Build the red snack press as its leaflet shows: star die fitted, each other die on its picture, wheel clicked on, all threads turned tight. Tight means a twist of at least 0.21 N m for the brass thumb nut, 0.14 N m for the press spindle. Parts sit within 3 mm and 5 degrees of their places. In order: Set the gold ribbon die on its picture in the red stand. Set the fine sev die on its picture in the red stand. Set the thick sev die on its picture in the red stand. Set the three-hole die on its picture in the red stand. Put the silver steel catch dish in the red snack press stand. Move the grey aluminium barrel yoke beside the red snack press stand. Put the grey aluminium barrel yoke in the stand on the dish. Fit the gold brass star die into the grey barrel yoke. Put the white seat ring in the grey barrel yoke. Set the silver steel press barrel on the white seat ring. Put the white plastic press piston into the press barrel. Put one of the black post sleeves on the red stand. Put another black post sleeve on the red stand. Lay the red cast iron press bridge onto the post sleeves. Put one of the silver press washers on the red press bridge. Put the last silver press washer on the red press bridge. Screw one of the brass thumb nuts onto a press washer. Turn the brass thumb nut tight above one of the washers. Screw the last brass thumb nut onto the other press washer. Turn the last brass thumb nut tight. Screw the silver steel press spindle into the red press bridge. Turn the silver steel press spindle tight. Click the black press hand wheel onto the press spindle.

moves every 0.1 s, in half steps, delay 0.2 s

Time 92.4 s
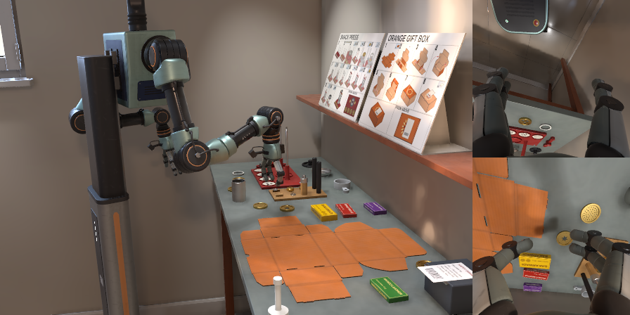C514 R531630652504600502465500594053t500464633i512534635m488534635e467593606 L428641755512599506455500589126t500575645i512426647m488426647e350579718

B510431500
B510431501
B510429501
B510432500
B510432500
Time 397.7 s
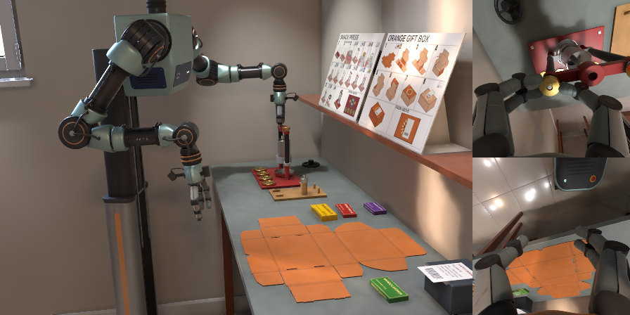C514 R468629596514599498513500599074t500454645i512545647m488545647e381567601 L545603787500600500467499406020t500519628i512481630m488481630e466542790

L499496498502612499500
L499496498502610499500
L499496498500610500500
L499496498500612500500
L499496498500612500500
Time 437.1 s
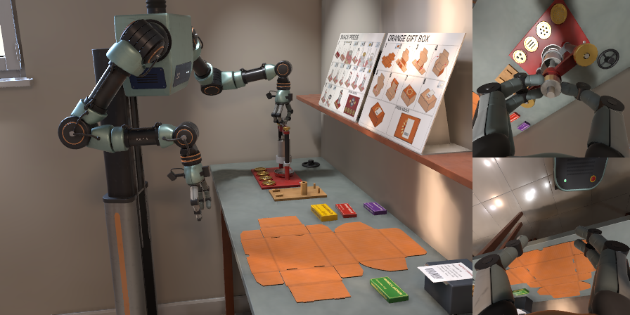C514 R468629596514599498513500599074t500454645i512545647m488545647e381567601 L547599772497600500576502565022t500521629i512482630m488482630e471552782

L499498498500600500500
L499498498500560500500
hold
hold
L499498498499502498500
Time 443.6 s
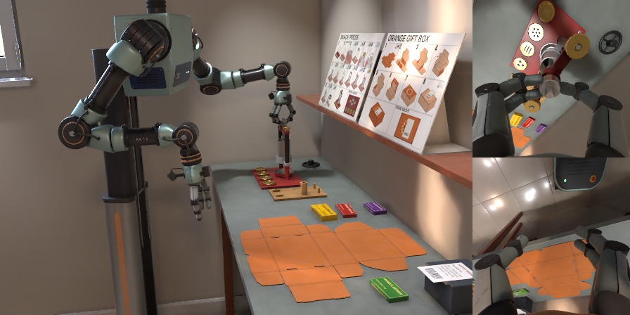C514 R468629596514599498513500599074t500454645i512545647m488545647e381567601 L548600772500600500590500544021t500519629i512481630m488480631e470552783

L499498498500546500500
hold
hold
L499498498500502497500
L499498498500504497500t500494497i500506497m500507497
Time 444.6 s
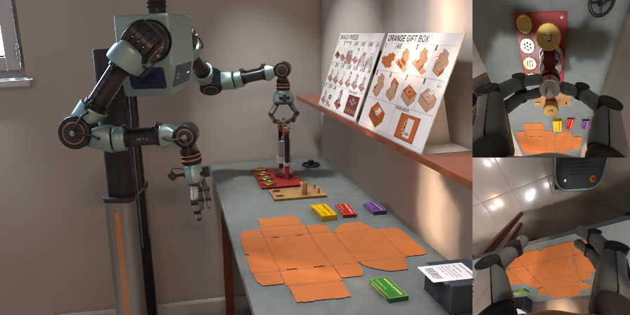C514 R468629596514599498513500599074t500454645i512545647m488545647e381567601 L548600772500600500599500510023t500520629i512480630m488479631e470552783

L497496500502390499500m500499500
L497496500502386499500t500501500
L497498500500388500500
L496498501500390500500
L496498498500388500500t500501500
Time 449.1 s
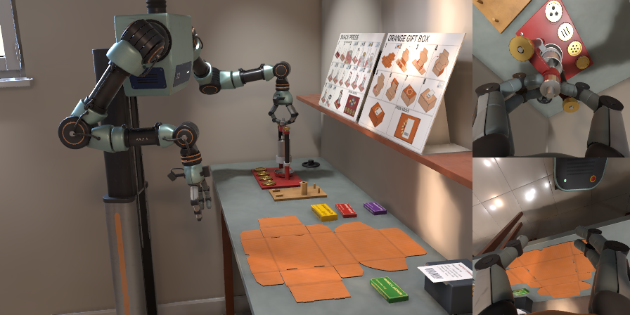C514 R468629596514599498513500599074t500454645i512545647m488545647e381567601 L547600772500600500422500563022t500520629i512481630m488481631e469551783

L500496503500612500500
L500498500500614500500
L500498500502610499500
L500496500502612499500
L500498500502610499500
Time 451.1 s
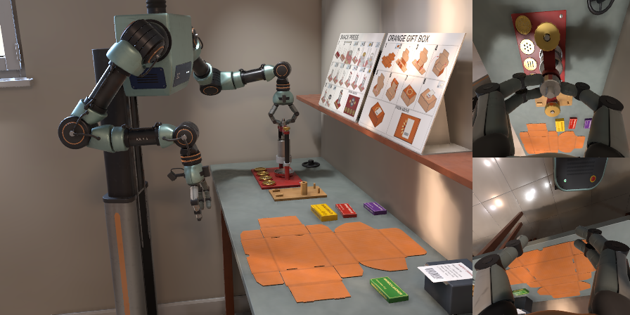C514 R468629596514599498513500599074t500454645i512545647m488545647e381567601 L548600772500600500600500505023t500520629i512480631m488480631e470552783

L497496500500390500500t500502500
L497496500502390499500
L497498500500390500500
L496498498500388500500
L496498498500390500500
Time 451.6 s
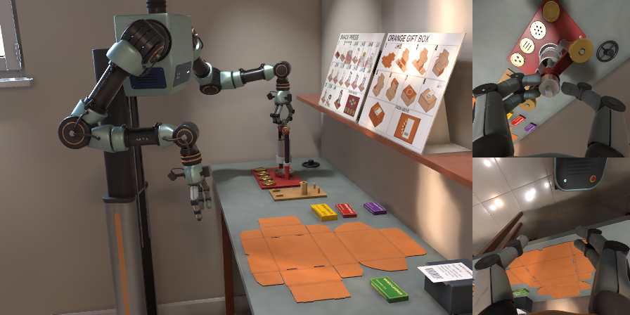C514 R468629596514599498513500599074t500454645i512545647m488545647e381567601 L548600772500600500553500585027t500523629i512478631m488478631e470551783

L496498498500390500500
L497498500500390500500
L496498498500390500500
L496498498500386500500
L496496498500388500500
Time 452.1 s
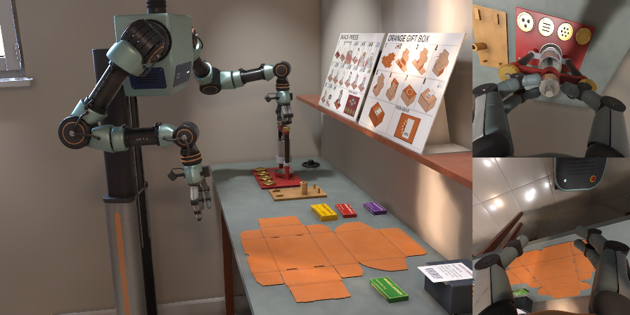C514 R468629596514599498513500599074t500454645i512545647m488545647e381567601 L547600772500600500452500588027t500523629i512478631m488478631e469551783

L496496498500388500500
L498498497500390500500
L498498497500390500500
L498498497500388500500
L498498497500390500500
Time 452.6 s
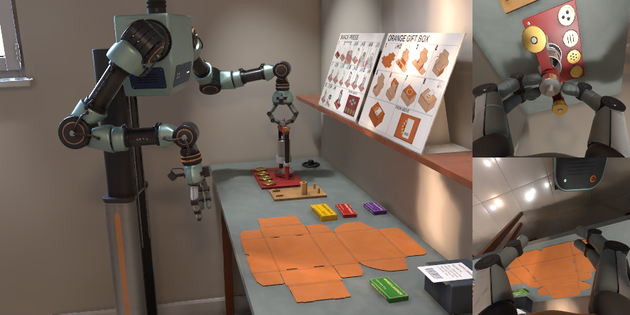C514 R468629596514599498513500599074t500454645i512545647m488545647e381567601 L547600772499600500400499502027t500523629i512478631m488478631e470551783

L498498497500388500500
L499498498502390499500
L500498497502388499500
L500498497500388500500
L499496498500390500500
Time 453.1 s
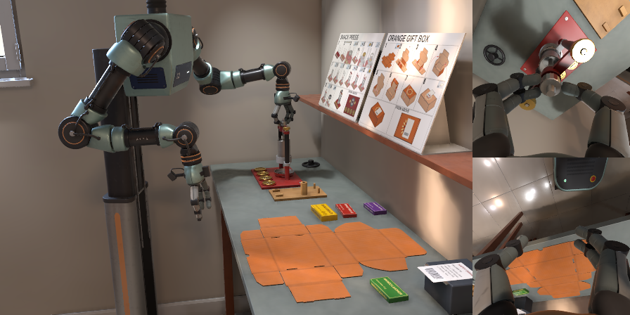C514 R468629596514599498513500599074t500454645i512545647m488545647e381567601 L547600772500600500450500414028t500523629i512478631m488478631e470552783

L499496498500388500500
L499498498502390499500t500500501
L499498498502388499500
L499498498500390500500
L500500500500392500500t500498500i500502500m500502500
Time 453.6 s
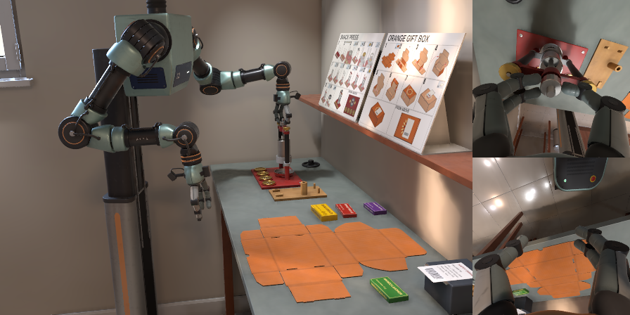C514 R468629596514599498513500599074t500454645i512545647m488545647e381567601 L548600772500600500551500414028t500523630i512478631m488478631e470552783

L500500500500420500500t500499499i500501500m500502499
L499498498500466500500t500496498i500503499m500504498
L496498498500524500500t500493497i500505498m500506498
L496498498500576500500t500492496i500506497m500506497
L496496498500604500500t500495498i500504498m500504498
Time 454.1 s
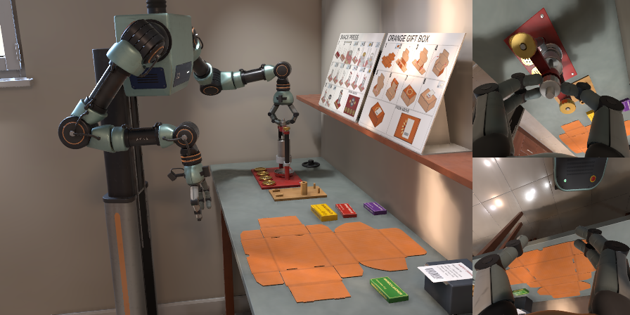C514 R468629596514599498513500599074t500454645i512545647m488545647e381567601 L548600772500600500585500447023t500520629i512481630m488480630e470552783

L496496498499612498500t500494498m500505498
L496496498499612498500t500493497i500505498m500506497
L494496499502610499500t500492496i500506498m500507497
L494498499502610499500
L494498499500614500500t500491496i500507498m500508497
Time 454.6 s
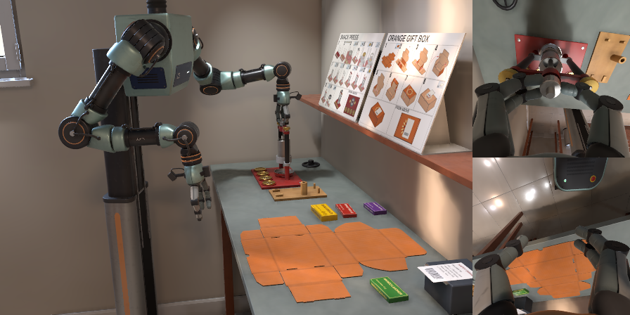C514 R469629596514599498513500599074t500454645i512545647m488545647e381567601 L548600772500600499509500400022t500520629i512481630m488480630e470552783

L496496501498612501500i500507497
L496498501500612500500
L494498502500610500500
L494498502500612500500
L495498503500612500500
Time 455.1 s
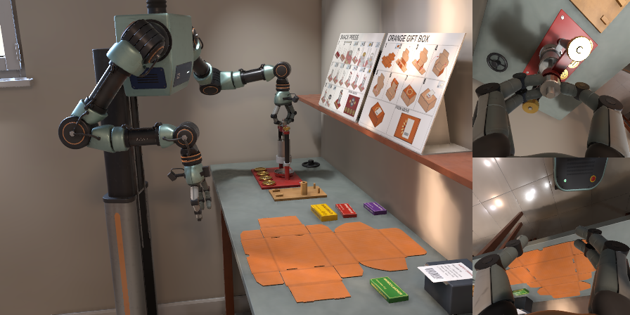C514 R468629596514599498513500599074t500454645i512545647m488545647e381567601 L547600771500600500417500444022t500520629i512481630m488480631e469552783

L497498502500614500500
L498498504500612500500
L498498504500612500500
L498498504501612502500
L500498503501610502500
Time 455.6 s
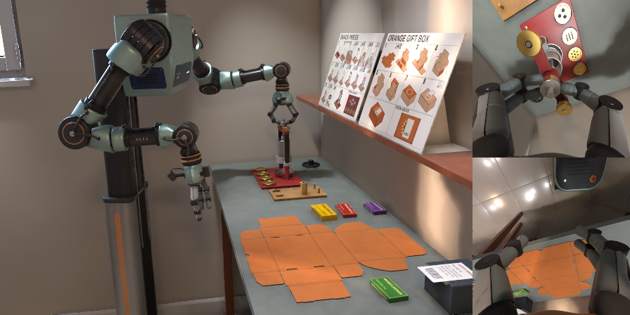C514 R468629596514599498513500599074t500454645i512545647m488545647e381567601 L547600772500600500411500545022t500520629i512481630m488480631e469551783

L500498503500612500500
L500498503500610500500
L501498502501610502500
L500498500501612502500
L500498500500612500500
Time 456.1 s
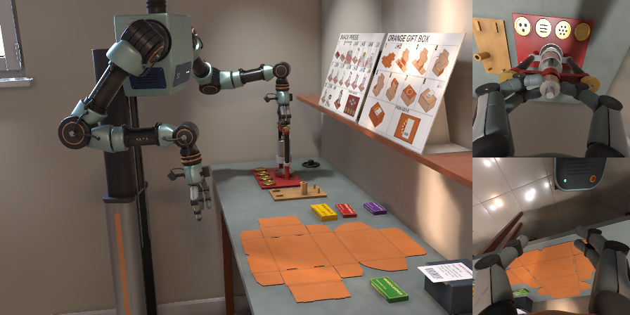C514 R468629596514599498513500599074t500454645i512545647m488545647e381567601 L547600772500600500506500600022t500519629i512481630m488480631e470552783

L500498500500610500500
L500498500502610499500
L499498498500614497500
L499498498500612500500
L499498498500590500500
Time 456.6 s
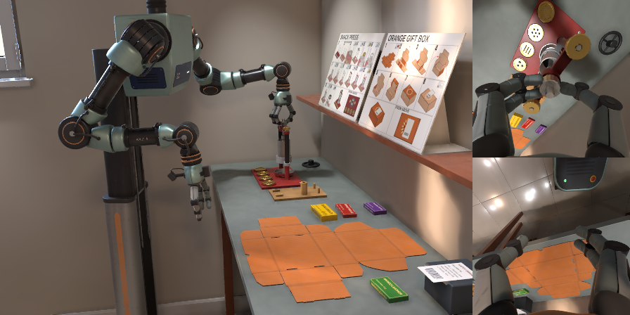C514 R468629596514599498513500599074t500454645i512545647m488545647e381567601 L548601772500600500590500543021t500520629i512481630m488480631e469552783

L499498498500548500500
hold
hold
L499498498500502497500
L499498498500504497500t500493497i500506498m500507497
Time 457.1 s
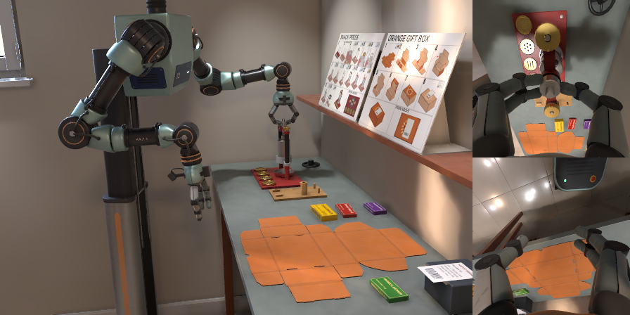C514 R468629596514599498513500599074t500454645i512545647m488545647e381567601 L548601772500600500600500503021t500519629i512481630m488480631e470552782

L499498498500502500500t500498499i500502499m500503499
L499498498500490500500t500501500i500499500m500499500
L497496500500450500500t500502500i500498500m500498500
L497496500500410500500t500502500i500497500m500497500
L497496500500390500500i500498500m500498500
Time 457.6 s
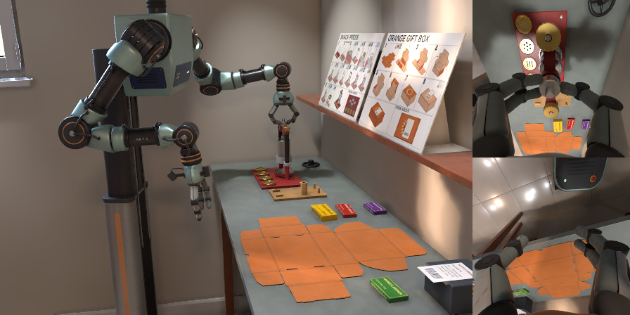C514 R468629596514599498513500599074t500454645i512545647m488545647e381567601 L548600772500600500598500517024t500521629i512480631m488479631e470552783

L497496500500386500500
L494496499500390500500t500501500m500501500
L494498499500392500500m500501500
L497498500500390500500
L497498500500386500500
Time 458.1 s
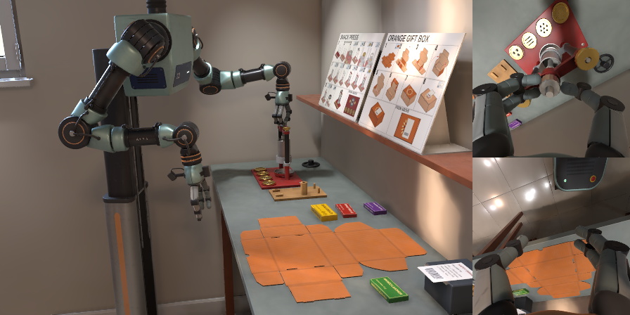C514 R468629596514599498513500599074t500454645i512545647m488545647e381567601 L548600772500600500535500594027t500522629i512478631m488478631e469551783

L496498498500388500500
L496498498500390500500
L496498498500388500500
L496498498500390500500
L498498497500388500500
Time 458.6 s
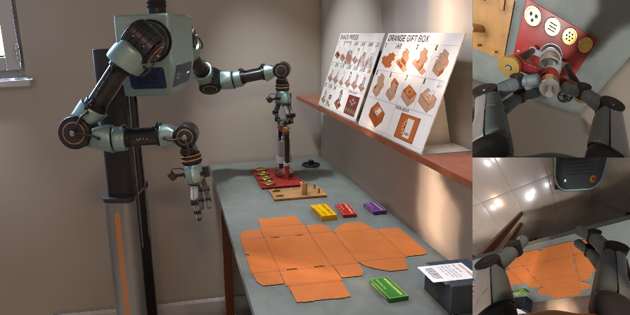C514 R468629596514599498513500599074t500454645i512545647m488545647e381567601 L547600772500600500435500576027t500523629i512478631m488478631e469551784

L498498497500390500500
L498498497500388500500
L498498497500390500500
L498496497500388500500
L498496497500390500500
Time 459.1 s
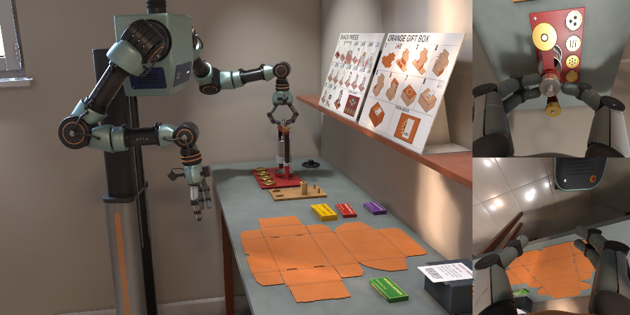C514 R468629596514599498513500599074t500454645i512545647m488545647e381567601 L547600772499600500402499480027t500523629i512478631m488478631e469551783

L499498498500390500500
L500498497500386500500
L500498497500388500500
L500498497502388499500
L499496498502390499500
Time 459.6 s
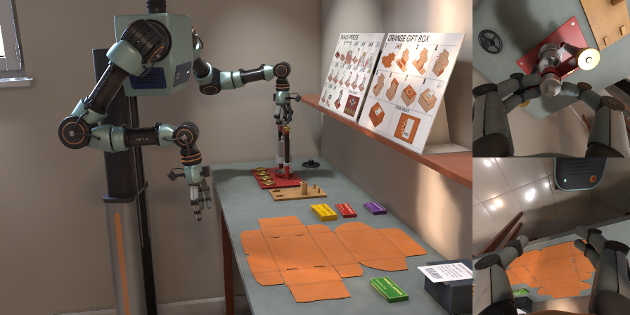C514 R468629596514599498513500599074t500454645i512545647m488545647e381567601 L547600772499600499469499405027t500523629i512478631m488478631e470552783

L499496498500388500500
L499498498500386500500
L499500498500388500500
L500500500500390500500t500498500i500502500m500502500
L498500501500420500500t500495500i500505500m500505500
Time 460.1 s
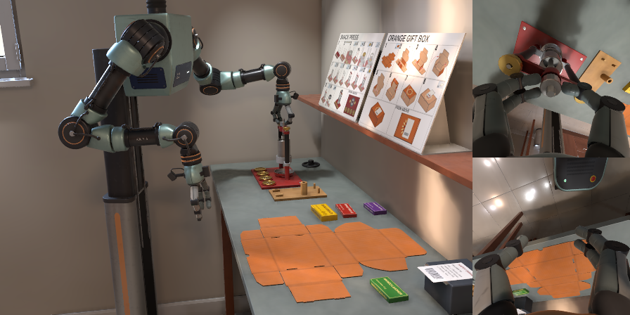C514 R468629596514599498513500599074t500454645i512545647m488545647e381567601 L548600772500600500559500419028t500523629i512478631m488478631e470552783

L497498500502464499500i500505500m500505500
L496496498502522499500t500499499i500501499m500502499
L496498498500578500500t500496497i500503498m500504497
L496498498500604500500t500492495i500506496m500506496
L496496498500612500500
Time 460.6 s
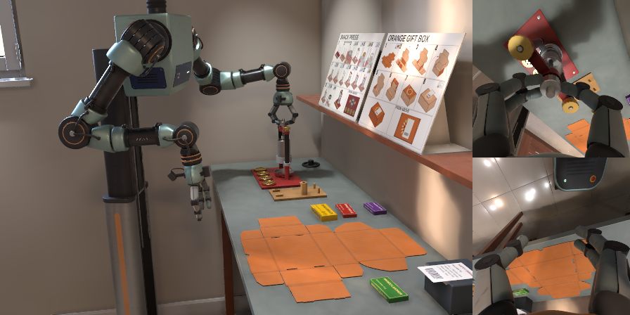C514 R468629596514599498513500599074t500454645i512545647m488545647e381567601 L548601772500600500574500432023t500521629i512481630m488481631e469552783

L496496498500614500500t500490496i500507498m500508497
L496496498500612500500
L494496499500614500500
L494496499500614500500i500507497
L494498499500612500500
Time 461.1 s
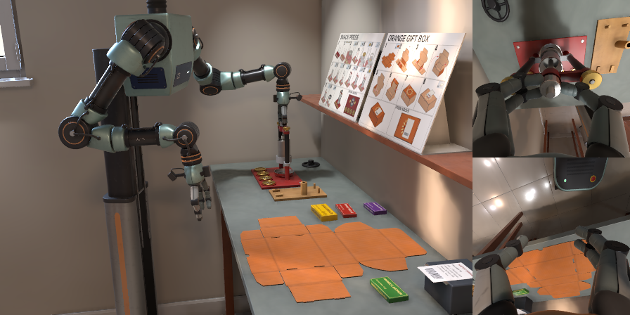C514 R469629596514599498513500599074t500454645i512545647m488545647e381567601 L548601772500600500488500401021t500520629i512481630m488481631e470552783

L496498501500612500500
L494498502500610500500
L494498502498610501500
L497498502498612501500
L497498502500610500500
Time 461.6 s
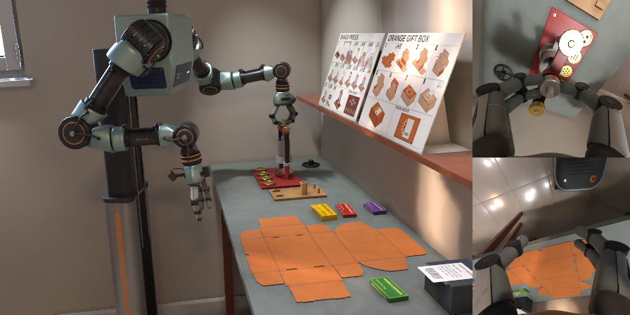C514 R469629596514599498513500599074t500454645i512545647m488545647e381567601 L547601772500600500404500473021t500520629i512481631m488481631e469552783

L497498502500612500500
L497498502500614500500
L497498502500612500500
L498498501501612502500
L498498501501612502500
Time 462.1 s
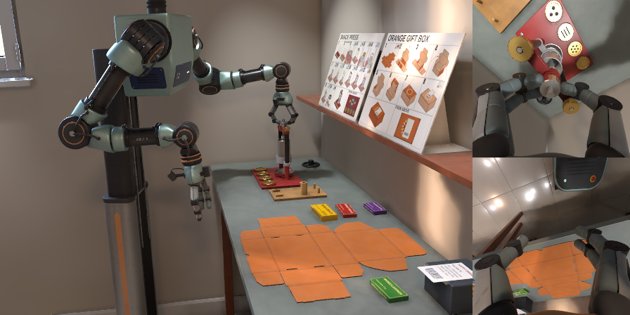C514 R468629596514599498513500599074t500454645i512545647m488545647e381567601 L547601772500600500422500562021t500519629i512481631m488481631e469551783

L498498501500612500500
L498498501500612500500
L500498500500610500500
L500498500502612499500
L499498498502612499500
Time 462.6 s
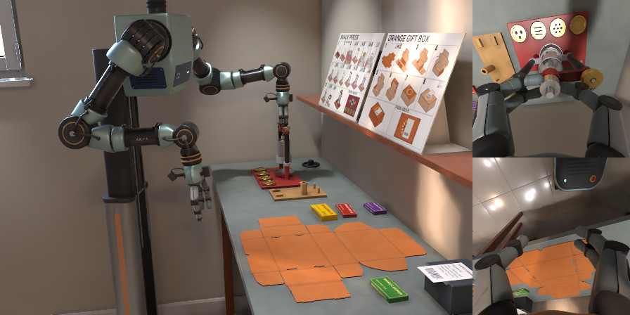C514 R468629596514599498513500599074t500454645i512545647m488545647e381567601 L548601772500600500527500596021t500519629i512481631m488480631e469552783

L499498498500612500500
L499498498500612500500
L499498498502612499500
L499498498502590499500
L499498498500546500500
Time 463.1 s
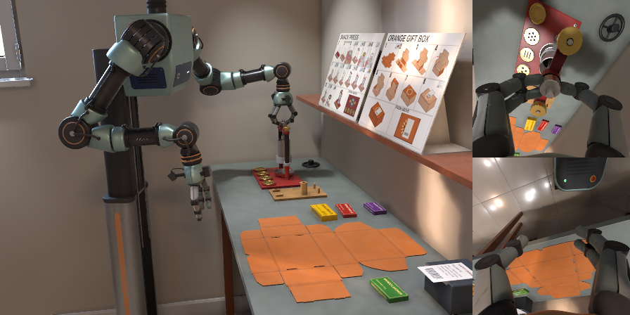C514 R468629596514599498513500599074t500454645i512545647m488545647e381567601 L548601772500600500597500524021t500519629i512481631m488480631e470552783

hold
hold
L497496500500502497500
L497496500500506497500t500494497i500505498m500507497
L497498500500502500500t500498499i500502499m500502499
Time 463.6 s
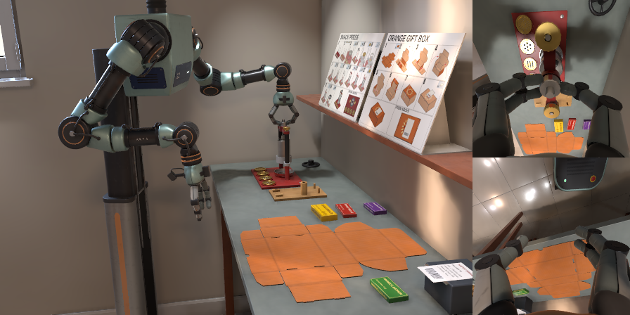C514 R468629596514599498513500599074t500454645i512545647m488545647e381567601 L548601772500600500600500503021t500519629i512481631m488481631e470552783

L497498500500488500500t500501500i500499500m500499500
L497496500500450500500t500502500i500498500m500498500
L497494500500410500500t500503500i500497500m500497500
L497496500500390500500
L496496498502390499500
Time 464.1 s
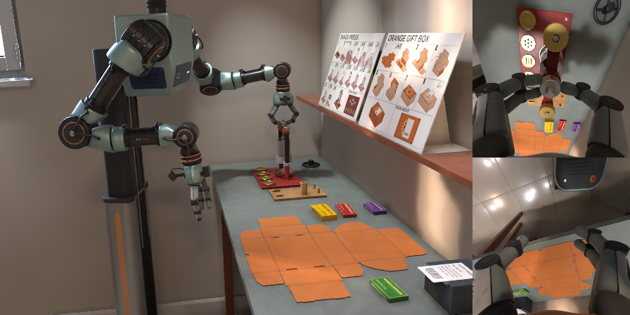C514 R468629596514599498513500599074t500454645i512545647m488545647e381567601 L548601772500600500593500537026t500522630i512479631m488478631e470552783

L496498498502388499500
L497498500500390500500
L497498500500390500500m500500499
L496498498500388500500
L496498498500388500500
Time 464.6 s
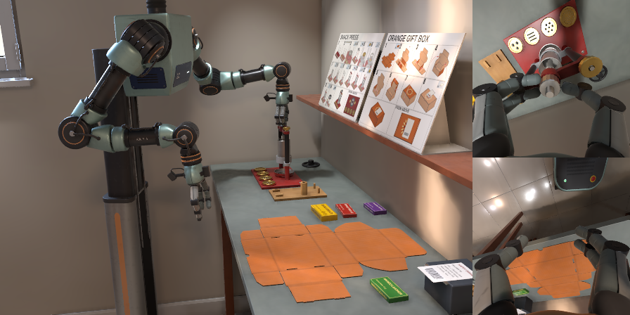C514 R468629596514599498513500599074t500454645i512545647m488545647e381567601 L547601772500600501514499599028t500523630i512478631m488477631e470552783

L496496498500390500500
L496496498500388500500
L496498498500390500500
L496498498500388500500
L498498497500390500500
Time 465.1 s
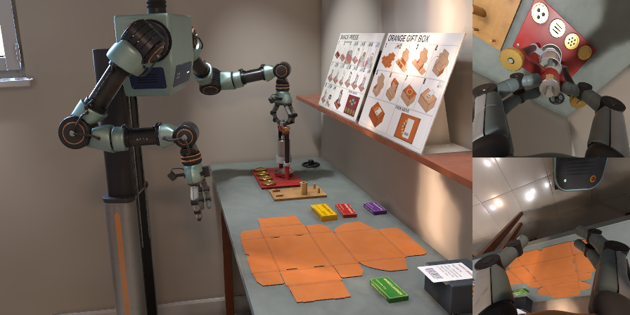C514 R468629596514599498513500599074t500454645i512545647m488545647e381567601 L547601772499600500421499561028t500523630i512478631m488477630e469552783

L498498497502390499500
L498498497502390499500
L498498497500388500500
L499498498500390500500
L499496498500388500500
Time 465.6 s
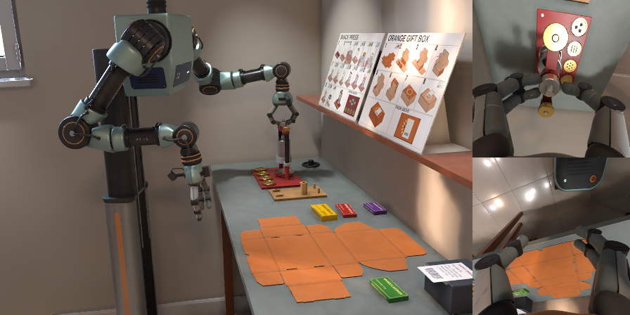C514 R468629596514599498513500599074t500454645i512545647m488545647e381567601 L547601772499600500408499462029t500523630i512478631m488477630e469552783

L499496496499390498500
L499498496500388500500
L499498498500388500500
L499498498502388499500
L499498498502388499500
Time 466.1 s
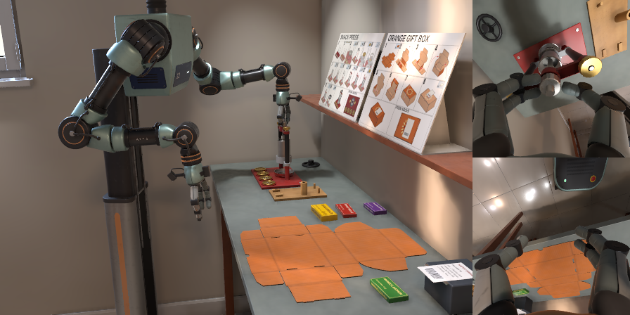C514 R468629596514599498513500599074t500454645i512545647m488545647e381567601 L547601771500600499488499401029t500523630i512478631m488477630e469552783

L499498498500390500500
L500498500500388500500
L500500500500390500500t500498500i500502500m500502500
L499500498500422500500t500495500i500505500m500505500
L499498498500462500500i500505500
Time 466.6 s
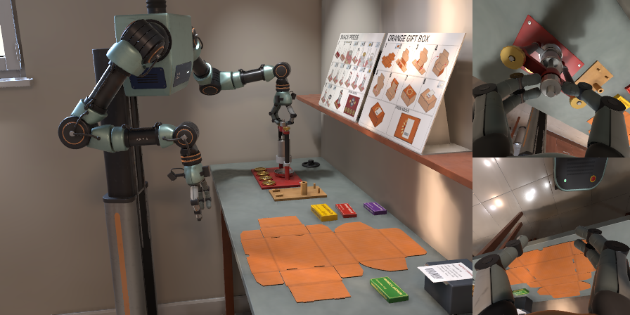C514 R468629596514599498513500599074t500454645i512545647m488545647e381567601 L548601772500600500580500440028t500523630i512478631m488478630e469552783

L497496500500522500500t500501500i500505500m500505500
L496498498500576500500t500498498i500503498m500503499
L496498498500604500500t500491494i500508495m500507496
L498498497500610500500t500484491i500512493m500511494
L498496497500612500500m500511494
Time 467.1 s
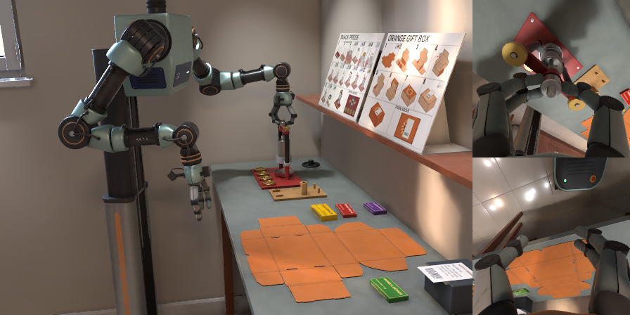C514 R468629596514599498513500599074t500454645i512545647m488545647e381567601 L548601772500600500558500419022t500521629i512482631m488482630e469552783

L496496498499612498500t500484492i500513494m500512494
L496496498499612498500
L496496498500610500500t500485492
L496496498500610500500t500486492i500512494m500511494
L494496499500604500500t500487493
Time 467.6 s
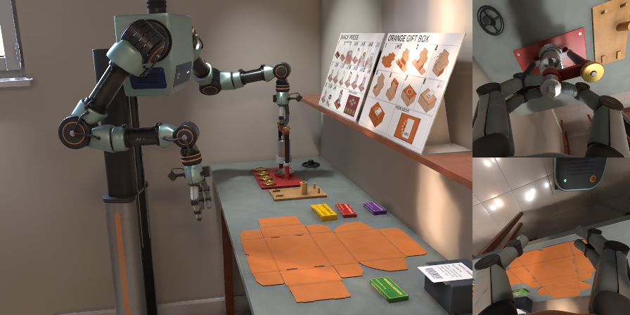C514 R468629596514599498513500599074t500454645i512545647m488545647e381567601 L547601772500600500458500409021t500520629i512482631m488482631e469552783

L494496499500598500500
L494496499500594500500
L494496499500596500500m500510495
L494496499500596500500t500488494i500511495
L496496501498594501500
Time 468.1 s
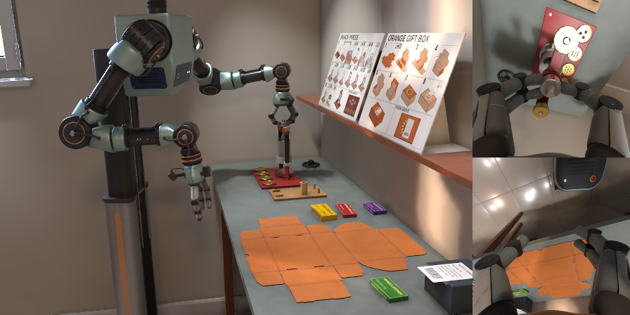C514 R469629596514599498513500599074t500454645i512545647m488545647e381567601 L547601772500600500402500482021t500520629i512481631m488482631e469552783

L496496501501596502500
L496496501501596502500
L496498498500488500500
hold
hold
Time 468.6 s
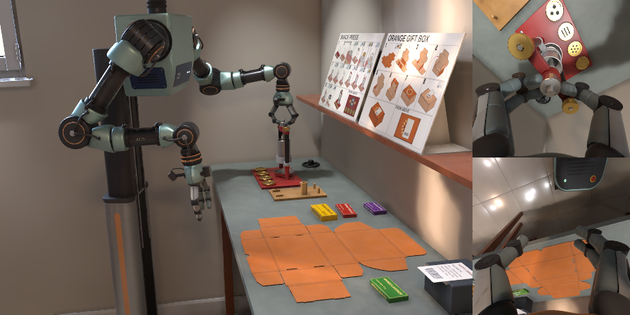C514 R469629596514599498513500599074t500454645i512545647m488545647e381567601 L548601772500600500414500551021t500520629i512480631m488482631e469552783

hold
hold
L497496500500512500500
L497496500500524500500t500486492i500514492m500513493
L496496498500530500500t500485492i500515492m500514493
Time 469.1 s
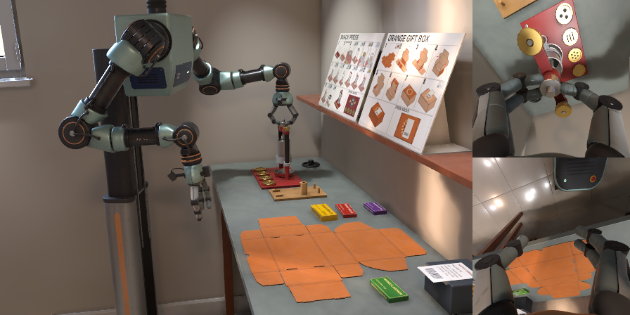C514 R468629596514599498513500599074t500454645i512545647m488545647e381567601 L547601772500600500405500532021t500519629i512481631m488481631e469552783

L496496498500530500500
L496496498500494500500m500513493
hold
hold
hold
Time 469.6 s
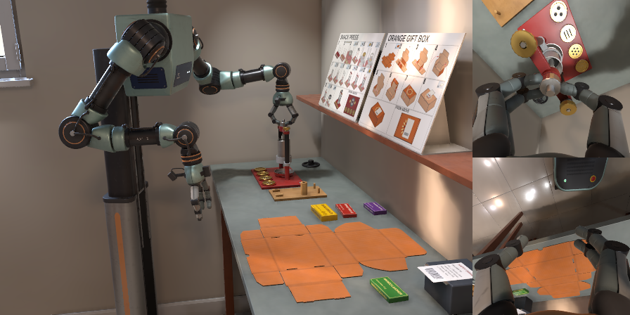C514 R469629596514599498513500599074t500454645i512545647m488545647e381567601 L547601772500600499409501542021t500519629i512481631m488482631e469551784

hold
L498496497500496500500t500489494i500512494m500510495
L496496498500488500500t500496498i500504498m500504498
L495496496503456500500t500501500i500499500m500499500
L494496495503422500500t500502500i500498500m500498500
L495496496501406502500t500504500i500496500m500497500
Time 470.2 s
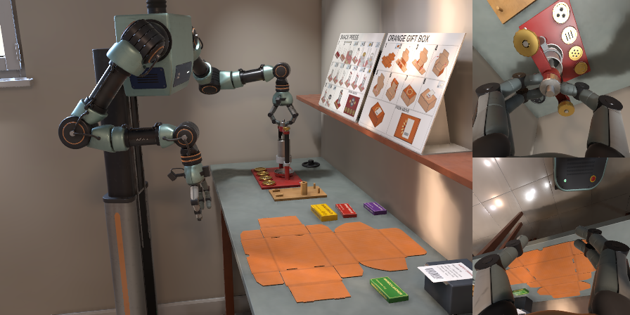C514 R468629596514599498513500599074t500454645i512545647m488545647e381567601 L547601772500600500404500528022t500520629i512480631m488481631e469551783

L496498498500408500500t500497499i500503498m500504498
L497500500500440500500t500489496i500510496m500510496
L497498500500476500500t500483491i500516493m500515493
L496498498500492500500t500482490i500517492m500517492
hold
